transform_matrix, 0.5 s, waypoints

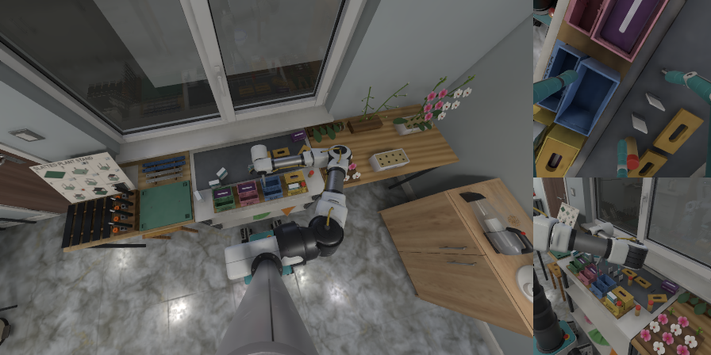R 459 -83 868, 2 -3 -100, 100 0 2, 136, tips 0 -76 200, 64 37 200, -64 37 199. Base. Camera 37 -19 1929, 35 -8 -93, -22 -97 0
matrix: 0.004 1.000 0.017 0.459 1.000 -0.003 -0.027 -0.083 -0.026 0.017 -1.000 0.868; gripper: 0.136; thumb: 0.000 -0.076 0.200; index: 0.064 0.037 0.200; middle: -0.064 0.037 0.199
base: 0.000 0.000 0.000

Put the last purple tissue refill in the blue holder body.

matrix: -0.058 0.998 0.006 0.583 0.998 0.058 -0.014 -0.260 -0.014 0.005 -1.000 0.868; index: 0.063 0.037 0.199
